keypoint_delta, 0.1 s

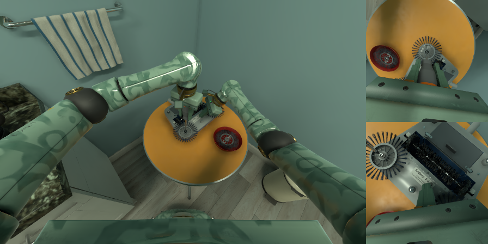R 106 523 458, -51 86 3, -12 -11 99, 0. L 12 396 348, -1 100 -2, -86 0 51, 32. Base. Head 0 52. Camera 1334, 0 79 62, 100 0 0

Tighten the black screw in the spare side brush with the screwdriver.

R499507500502501494501501503 L501500502527499471477499523 B500500500
